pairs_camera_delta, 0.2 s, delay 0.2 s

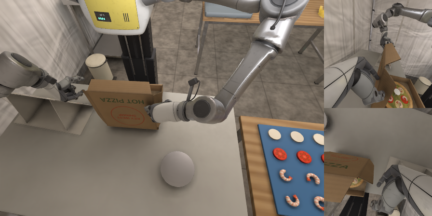R -337 -94 642, 44 -39 81, -28 79 54, 25, tips 14 22 134, 17 80 135, 7 48 80, -11 44 71. L -26 -10 609, -24 -15 96, 94 -27 19, 20, tips 14 -25 134, 16 -76 135, 7 -47 80, -11 -44 71. Base. Camera 1603, -3 -55 -84

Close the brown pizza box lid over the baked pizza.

R: position x=+4 y=-22 z=+22 rotation rx=+11.0 ry=-1.7 rz=-9.5 grip=+3 thumb thumb_x=+0 thumb_y=-2 thumb_z=+0 index index_x=+0 index_y=+2 index_z=+0 middle middle_x=+0 middle_y=+0 middle_z=+0 ring ring_x=+0 ring_y=+0 ring_z=+0 | L: position x=+4 y=-27 z=+21 rotation rx=-8.5 ry=-0.7 rz=+0.7 grip=-1 thumb thumb_x=+0 thumb_y=-1 thumb_z=+0 index index_x=+0 index_y=+1 index_z=+1 middle middle_x=+0 middle_y=+0 middle_z=+0 ring ring_x=+0 ring_y=+0 ring_z=+0 | base forward=+0 left=+0 turn_left=+0.0
